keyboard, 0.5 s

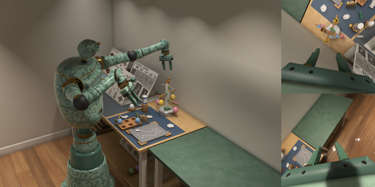R -24 900 1769, 59 80 -15, -25 1 -97, 46. L 231 977 2545, 16 98 -14, -81 21 55, 54. Base. Camera 1368, 0 43 90, 100 0 0

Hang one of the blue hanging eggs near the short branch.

L> a1 w1 j1 B 12 -16 2.5
